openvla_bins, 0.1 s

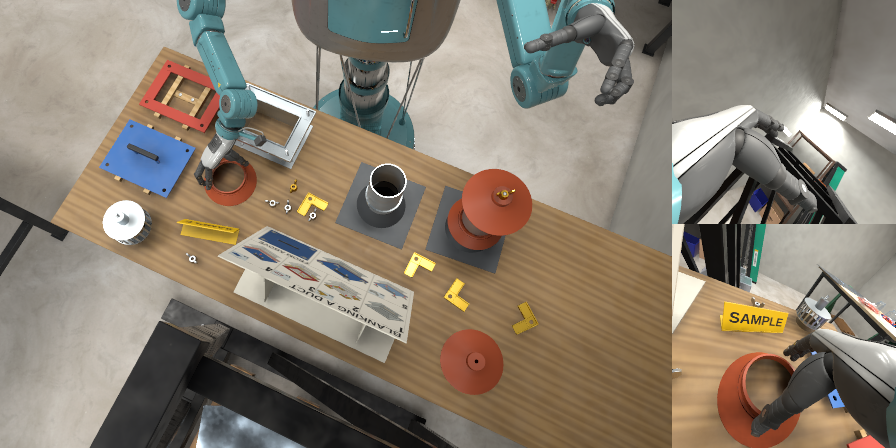R -291 -132 1289, 8 42 90, -84 52 -16, 96, tips 15 -12 123, 21 104 125, 4 106 125. L 310 -208 649, -78 55 -30, -62 -65 44, 96, tips 15 12 123, 21 -106 124, 4 -106 125. Base. Camera 1251, 1 -28 -96

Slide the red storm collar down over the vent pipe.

128 129 130 128 128 128 254 128 131 128 128 124 128 128 125 128 128 128 128 128 128 128 255 128 128 128 128 128 128 128 128 128 128 128 128
